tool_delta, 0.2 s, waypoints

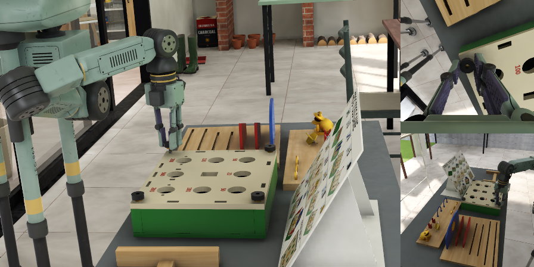R -116 496 1602, 0 100 0, 87 0 -50, 25. Base. Camera 611, -2 29 96, 100 7 0

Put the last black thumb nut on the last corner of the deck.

R500500507500500500475 B500500500
